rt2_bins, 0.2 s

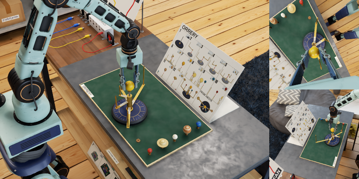R 448 -38 187, 0 0 -100, -97 26 0, 40. Base. Camera -186 -1033 1242, 41 61 -68, 84 -55 1

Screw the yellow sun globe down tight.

0 128 128 128 127 128 36 253 128 128 128
